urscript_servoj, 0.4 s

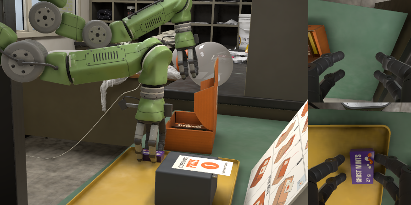R joints -20 -25 69 56 43 -124 -26, 437 -69 23, 0 0 -100, 2 100 0, 49, tips 19 -32 147, 18 33 147, -18 33 147, -18 -33 146. L joints 27 -27 88 58 57 -137 -62, 465 369 176, 21 0 -98, -2 100 0, 53, tips 18 34 147, 18 -34 147, -18 -35 146, -18 35 146. Torso joints 704. Base. Camera 669 -995 369, -23 95 -22, 97 24 3
servoj([-0.3435, -0.4368, 1.1979, 0.9738, 0.7521, -2.1556, -0.4592]) # right
rq_move(156) # right
set_thumb([0.019, -0.032, 0.147]) # right
set_index([0.018, 0.033, 0.147]) # right
set_middle([-0.018, 0.033, 0.147]) # right
set_ring([-0.018, -0.033, 0.146]) # right
servoj([0.4728, -0.4744, 1.5343, 1.0072, 1.0029, -2.3983, -1.0740]) # left
rq_move(149) # left
set_thumb([0.018, 0.034, 0.147]) # left
set_index([0.018, -0.034, 0.147]) # left
set_middle([-0.018, -0.035, 0.146]) # left
set_ring([-0.018, 0.035, 0.146]) # left
set_torso([0.704])
set_base([0.000, 0.000, 0.0000])

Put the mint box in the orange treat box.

rq_move(184) # right
set_thumb([0.019, -0.025, 0.147]) # right
set_index([0.018, 0.025, 0.147]) # right
set_middle([-0.018, 0.025, 0.147]) # right
set_ring([-0.018, -0.027, 0.146]) # right
rq_move(148) # left
set_index([0.018, -0.034, 0.146]) # left
set_base([0.000, 0.000, -0.0002])
